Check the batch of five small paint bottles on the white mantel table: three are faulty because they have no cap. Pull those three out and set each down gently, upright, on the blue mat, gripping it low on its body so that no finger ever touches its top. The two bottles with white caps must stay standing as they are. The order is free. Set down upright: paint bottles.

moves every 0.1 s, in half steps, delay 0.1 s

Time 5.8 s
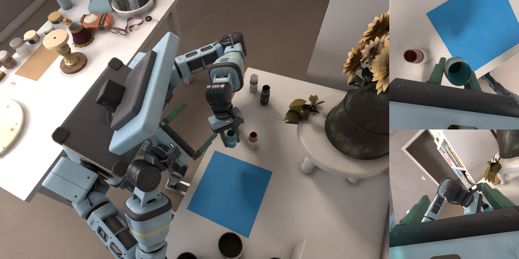C559 R481660354567507574566541437110e434713261 L503727359514591461406500466036e515698450

L516558428
L519546446
L514534465
L509518480
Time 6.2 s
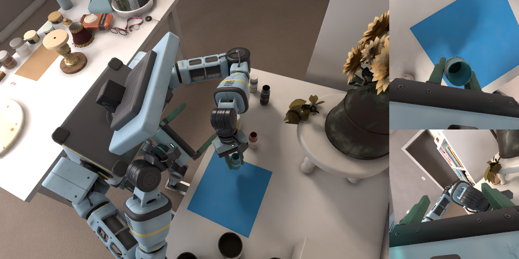C559 R481660354567507574566541437110e434713261 L506739344514591460406500466036e517703440

hold
hold
L500500502
hold
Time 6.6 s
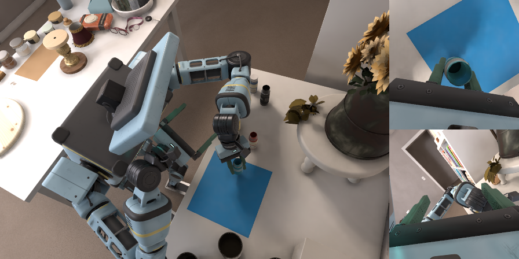C559 R481660354567507574566541437110e434713261 L507740343515591460406500466036e517704439

L500502500
L500510500
L500518500
L500520502
L500518502500500502500
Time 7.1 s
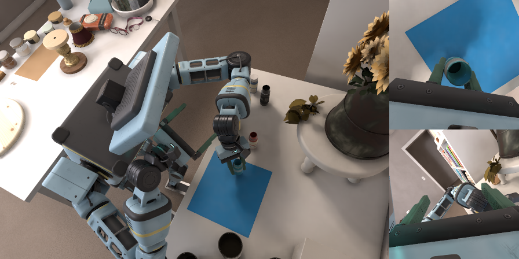C559 R481660354567507574566541437110e434713261 L507742343514591460406500466036e517706439

L500514500
L500510500
L498508500e500496502
hold
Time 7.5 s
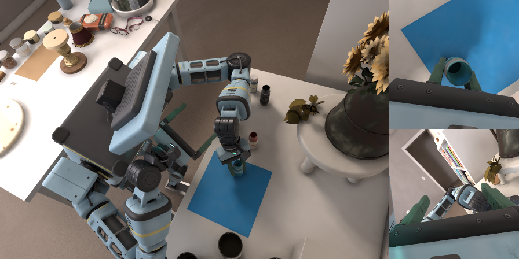C559 R481660354567507574566541437110e434713261 L507745343514591460406500466036e517706440

hold
L500500500500500500500
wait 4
L500500500500500500529
hold
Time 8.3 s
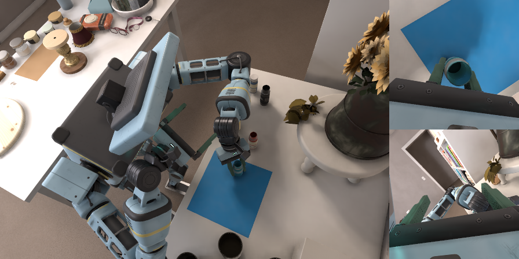C559 R481660354567507574566541437110e434713261 L507745343514591460406500466036e517706440

hold
hold
hold
hold
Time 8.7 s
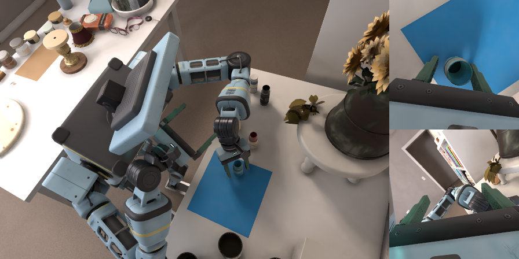C559 R481660354567507574566541437110e434713261 L507745343514591460406500466065e517706440

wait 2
L498494511500498500500
L491484522500496502500
L486466539502488502500
L485452555504478501500
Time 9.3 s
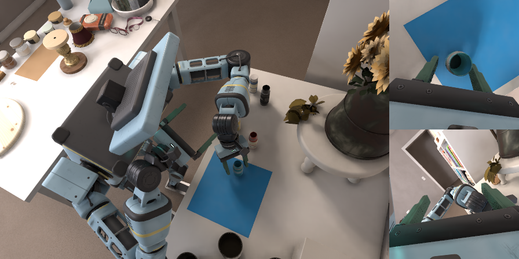C559 R481660354567507574566541437110e434713261 L505740350516591462408500460065e516704443

L489444567509464503500
L494444574511450502500
L499446577510442500500
L503448579508440499500e490450526
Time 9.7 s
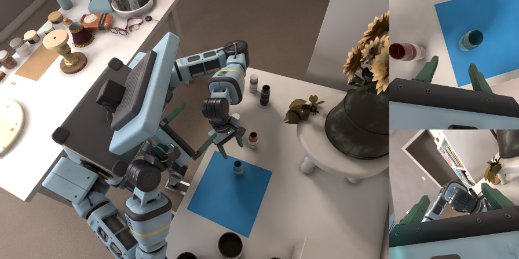C559 R481660354566507574566541437110e434713261 L504728365527593476429502430065e515695449

L510452582508440497500
L512458585507440495500e483448541
L519466588505440493500e474442549
L523474589502440489500e467442558
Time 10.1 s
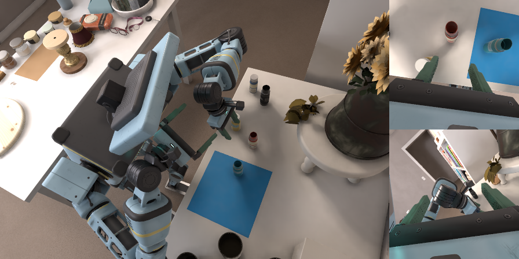C559 R481660354567507574566541437110e435713261 L507720384539592493466507406065e511684458

L529484590500440488500e464454563
L533494590500442486500e470482554
L539500587499444482500e478504548
L544506584499444480500e481514544
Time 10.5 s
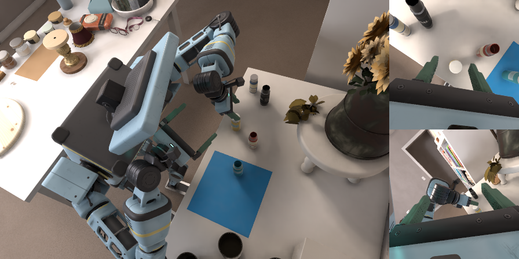C559 R481660354567507574566541437110e434713261 L513718400548588509504508400065e505679470

L547516575497448480500e479510542
L549524563497456480500e482510536
L553532548497468484500
L554536534498478488500
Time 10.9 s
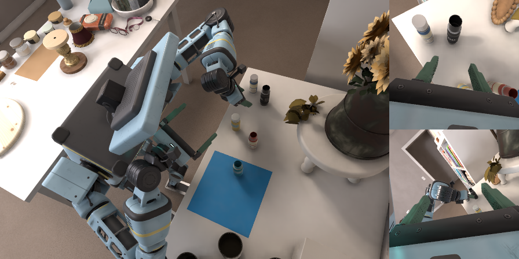C559 R481660354567507574566541437110e434713261 L524723414554581523537502407065e501683478

L544534523499488492500
L531522515499494496500
L515510508
L504502501
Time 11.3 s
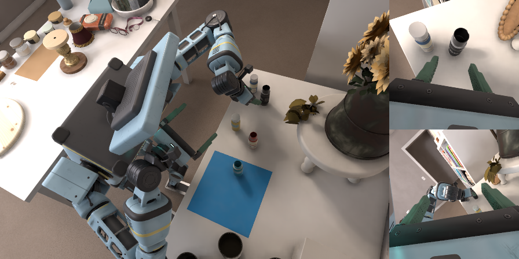C559 R481660354567507574566541437110e434713261 L531728418555580526543500410065e500687481

hold
hold
L509510503
L519522507502502500500
L533540515
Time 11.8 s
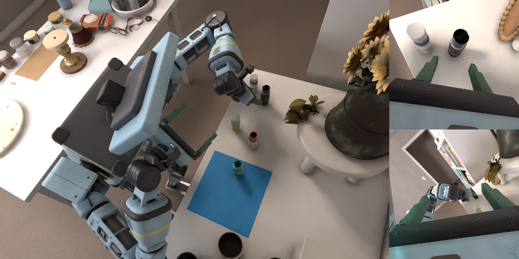C559 R481660354567507574566541437110e434713261 L533731418555579526542500409065e500688481

L542552519
L539554518500500498500
L533546515
L522532511e495506507
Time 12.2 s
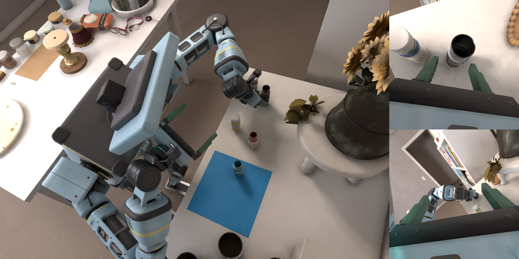C559 R481660354567507574566541437110e434713261 L541741422556579526542500409065e499693484

L515522508
L511512504
L507510503
hold
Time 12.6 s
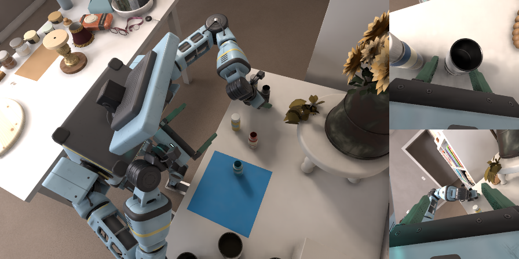C559 R481660354567507574566541437110e435713261 L544745423556579526542500409065e499694484

hold
hold
L500500500500500500467
hold
hold
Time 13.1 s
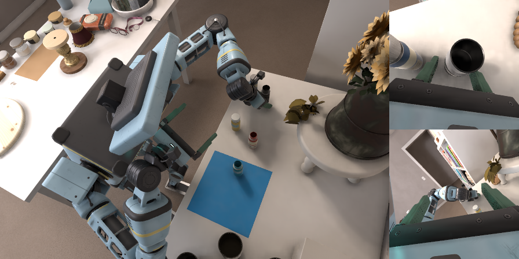C559 R481660354567507574566541437110e435713261 L544745423556579526542500409050e499694484

hold
hold
hold
L496492499500500500494
L487482494
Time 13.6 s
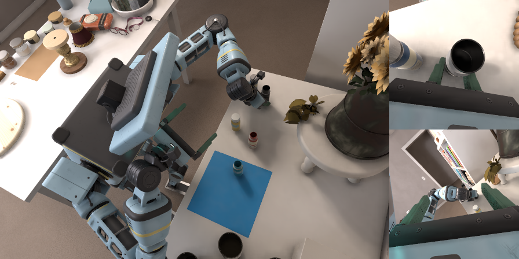C559 R481660354567507574566541437110e435713261 L543744423556579526542500409036e499694484

L473464486
L460444478500502500500
L450428468500506500500
L446420458500514500500
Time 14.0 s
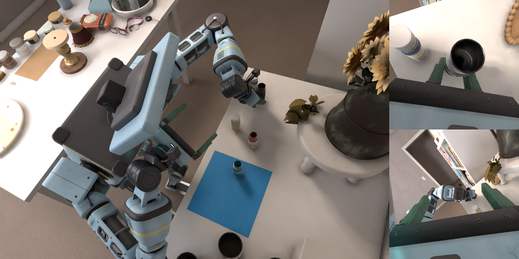C559 R481660354567507574566541437110e435713261 L534731418557579524539500408036e500690482

L448422454500518500500e508452472
L451430451500520502500
L453442447500522502500
L454458441500520500500
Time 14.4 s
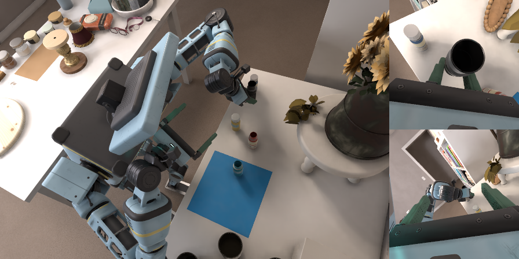C559 R481660354567507574566541437110e434713261 L524718407560579515524500403036e502681476

L452472433500520500500
L450486421500522500500e521462432
L449500413500524500500e521464421
L448510409500526500500e522472413
